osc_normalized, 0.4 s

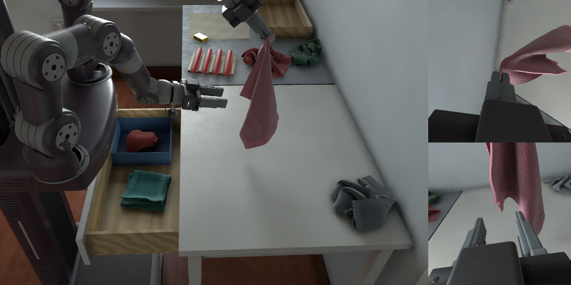R 456 118 308, 97 13 -22, 14 -99 0, 48. L 567 117 523, 69 -4 -72, -72 4 -69, 3. Base. Camera 377 -855 1015, 5 74 -67, 100 -4 2

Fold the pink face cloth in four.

[0.151, 0.042, 0.017, -0.003, 0.009, -0.063, 0.13, 0.000, 0.003, 0.000, 0.000, 0.000, 0.000, 0.90, 0.000, 0.000, 0.000]
